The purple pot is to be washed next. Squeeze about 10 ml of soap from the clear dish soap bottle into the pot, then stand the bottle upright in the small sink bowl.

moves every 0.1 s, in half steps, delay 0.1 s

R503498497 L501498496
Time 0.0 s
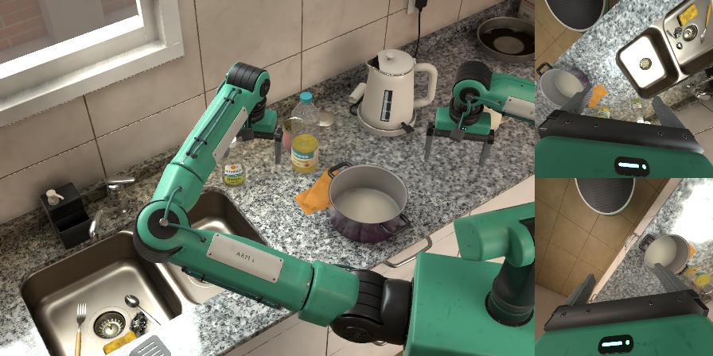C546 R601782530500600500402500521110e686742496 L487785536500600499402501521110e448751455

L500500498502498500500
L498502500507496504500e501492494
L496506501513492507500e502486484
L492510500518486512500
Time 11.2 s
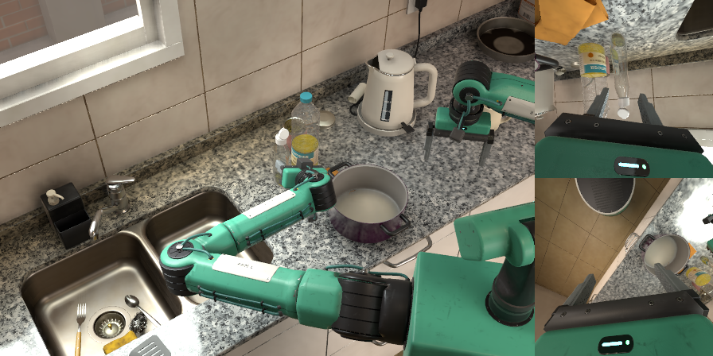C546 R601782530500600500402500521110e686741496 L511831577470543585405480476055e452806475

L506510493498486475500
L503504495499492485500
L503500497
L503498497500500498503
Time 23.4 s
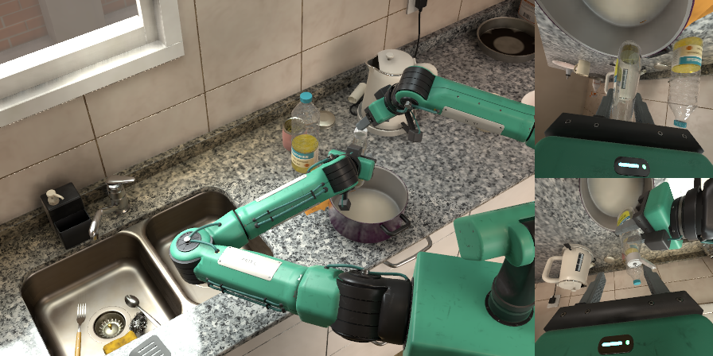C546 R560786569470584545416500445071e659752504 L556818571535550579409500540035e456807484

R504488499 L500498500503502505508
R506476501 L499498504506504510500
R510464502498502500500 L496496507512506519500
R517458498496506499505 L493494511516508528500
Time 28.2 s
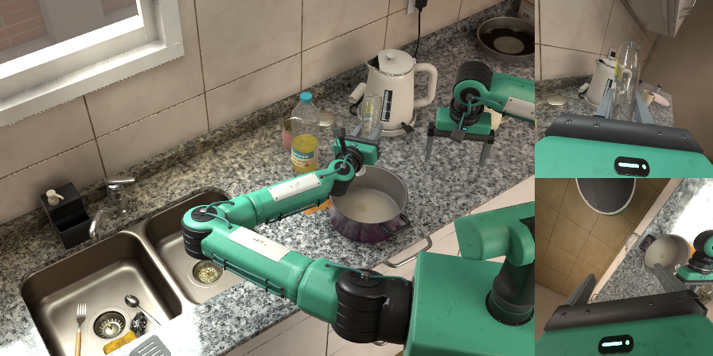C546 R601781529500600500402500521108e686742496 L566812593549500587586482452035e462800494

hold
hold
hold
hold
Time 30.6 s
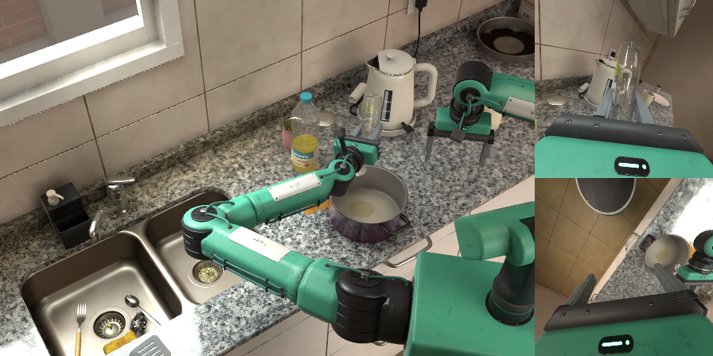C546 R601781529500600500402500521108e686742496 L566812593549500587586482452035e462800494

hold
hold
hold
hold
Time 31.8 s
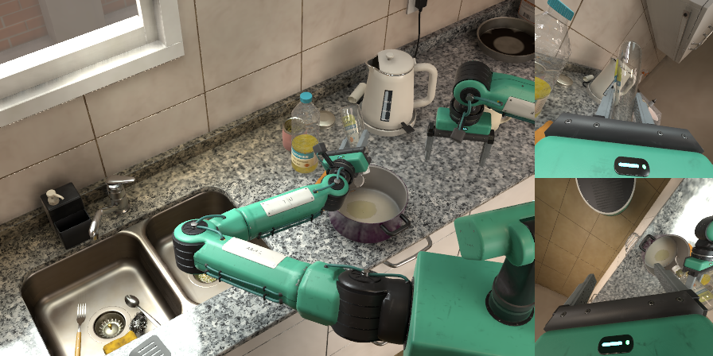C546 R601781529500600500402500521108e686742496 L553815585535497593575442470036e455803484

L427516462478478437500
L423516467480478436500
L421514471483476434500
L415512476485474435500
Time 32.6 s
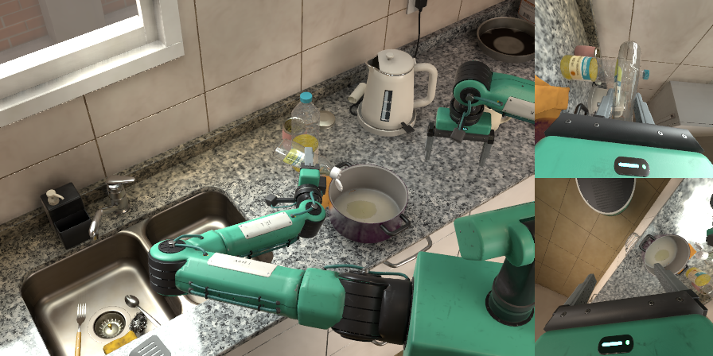C546 R601781529500600500402500521108e687742496 L520822575502502600502400502036e447796468

R503498497 L405512486494472437500
L403514485494470437500
L400514487496468437500
L402514487498468440500
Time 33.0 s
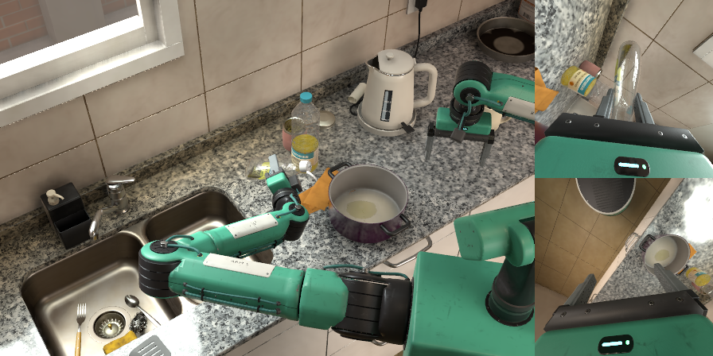C546 R601781529500600500402500521108e687742496 L499825572483510598456410501036e444787461

L400514488499466442500
L396516490501464443500
L396516490502464441500e494480474
L396516488502464441500e496480472
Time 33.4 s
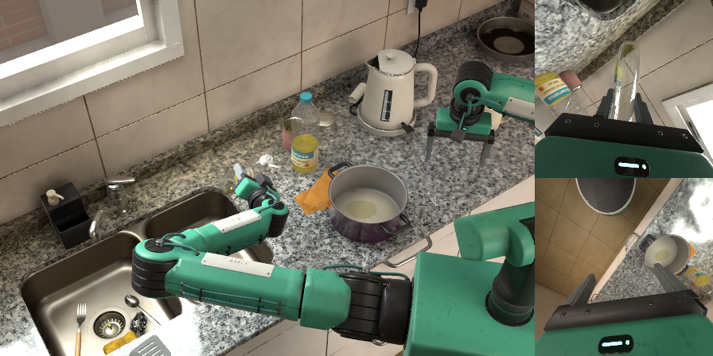C546 R601781529500600500402500521108e687742496 L477829570465521591424436485036e442779455

L398516488504464441500e499478479
L400522487501464443500
L410526491500466447500
L416532492501470451500
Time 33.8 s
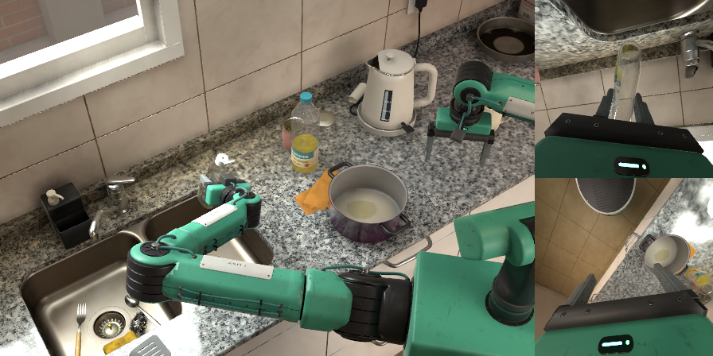C546 R601781529500600500402500521108e687742496 L453835568454539580411477460036e441773448

L433548496501476461500
L443562499501480471500
L461576501500486482500
L475588502501492488500
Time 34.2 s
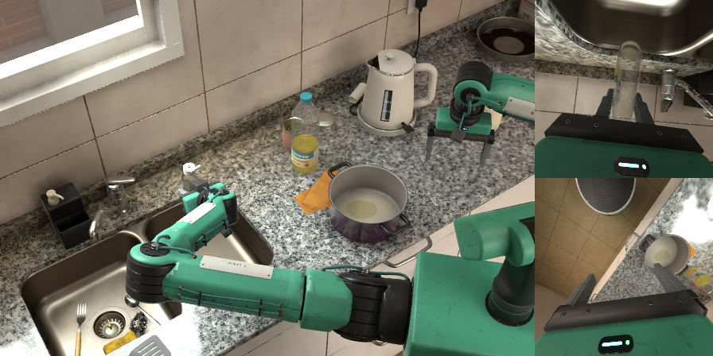C546 R601781529500600500402500521108e687742496 L441846568452548573415496447036e441773449

L487596503
L495600503
L500594500500500500500
L500584498
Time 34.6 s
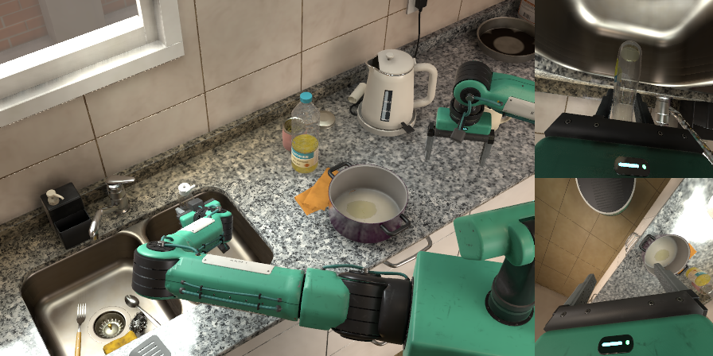C546 R601781529500600500402500521108e687742496 L439867569453550573416500445036e442782456

L501568496
L503554497
L502538499
L500526498
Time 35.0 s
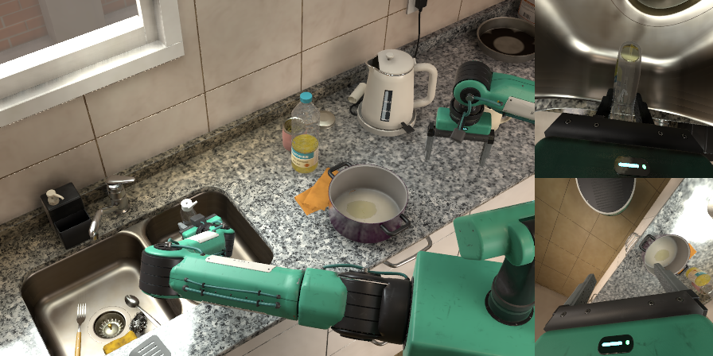C546 R601781529500600500402500521108e687742496 L439881569453550572416500445036e444790461

L500514498
L503506497
hold
hold
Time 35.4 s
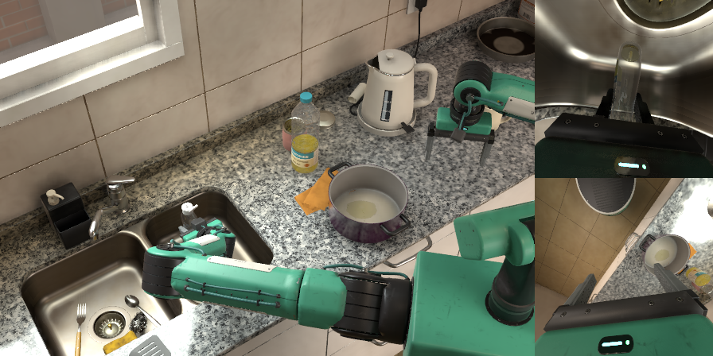C546 R601781529500600500402500521108e687742496 L439884569452550573416500445036e445793463

hold
L500500498500500500540
L500500498500500500540
L500498498500500500540
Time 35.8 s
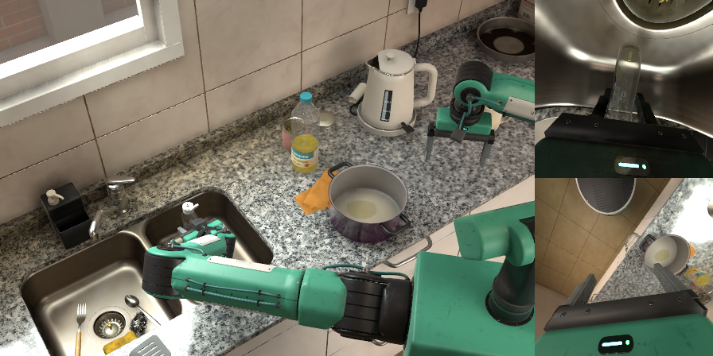C546 R601781529500600500402500521108e687742496 L439885569452550573416500445055e445793463

L501496496500500500534
hold
hold
L502496499
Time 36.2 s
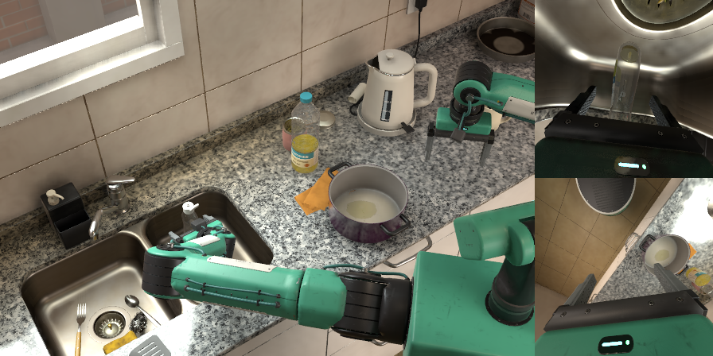C546 R601781529500600500402500521108e687742496 L439885569452550572416500445100e445793463

L505488495
L509478490500500500505
L511462480
L515446473500500500504
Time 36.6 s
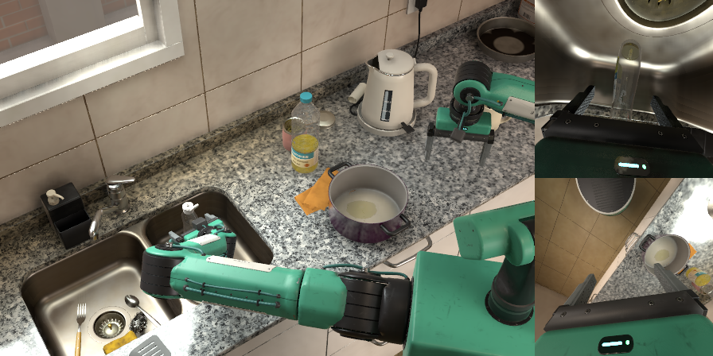C546 R601781529500600500402500521108e687742496 L440882568452550572416500445105e444791462

L520430466
L525420463
L528412459
L529408457
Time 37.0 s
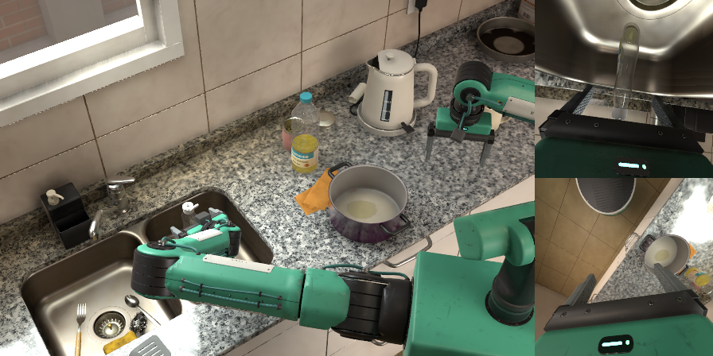C546 R601781529500600500402500521108e687742496 L444867561453550572416500445109e442781455

L529402456e495442443
L530402454e500444447
L527408457e502446447
L523420462
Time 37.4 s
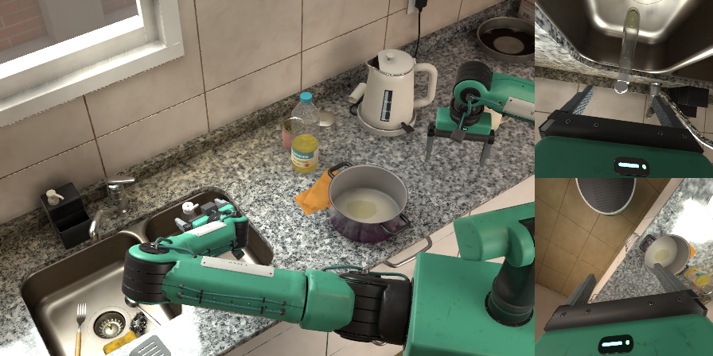C546 R601781529500600500402500521108e687742496 L450848552453550572416500445109e442768444

L519442474
L512462484
L504480493
hold
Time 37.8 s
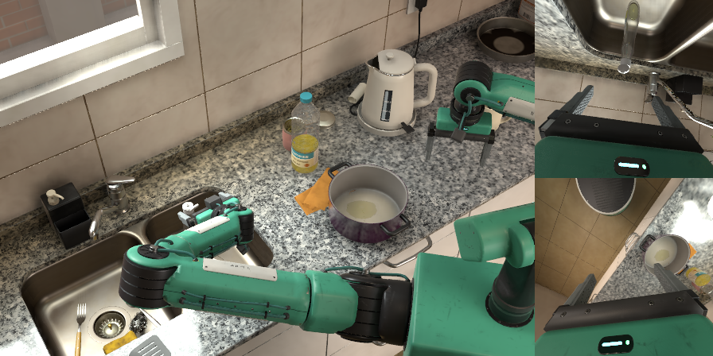C546 R601781529500600500402500521108e687742496 L453837547452550572416500445109e443760437

hold
L503498497
hold
hold
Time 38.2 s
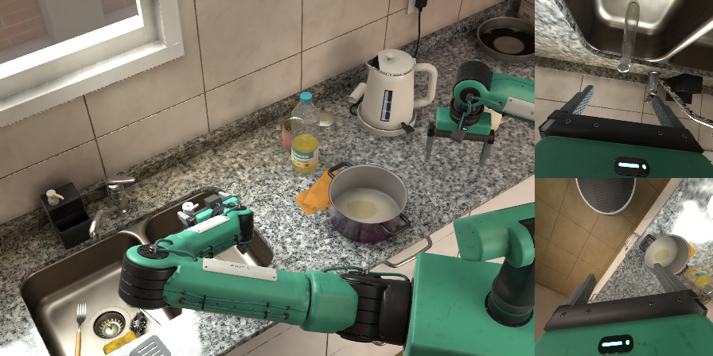C546 R601781529500600500402500521108e687742496 L453837547453550572416500445109e443759436

hold
hold
hold
hold
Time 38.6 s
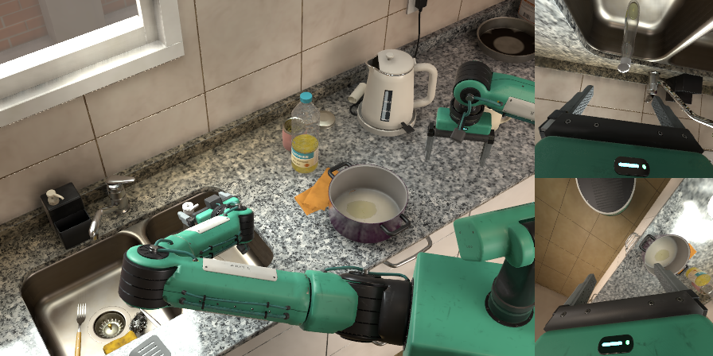C546 R601781529500600500402500521108e687742496 L453837547453550572416500445109e443760436

hold
hold
hold
hold
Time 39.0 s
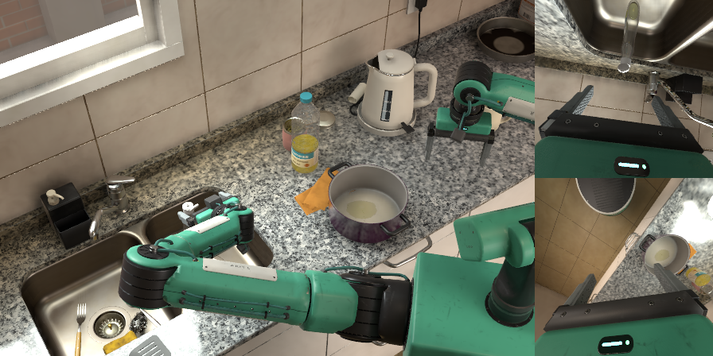C546 R601781529500600500402500521108e687742496 L453837547453550572416500445109e443760436

hold
hold
hold
hold
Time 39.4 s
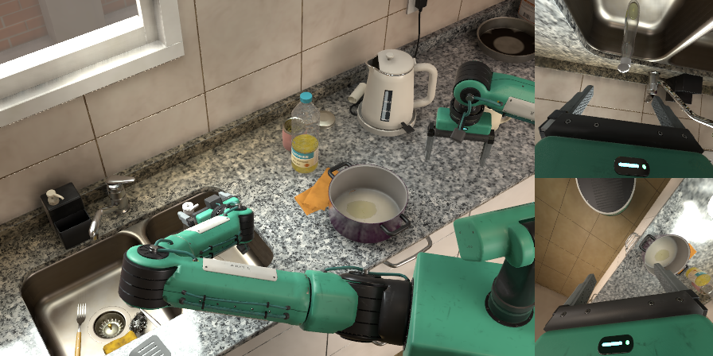C546 R601781529500600500402500521108e687742496 L453837547453550572416500445109e443760436

done
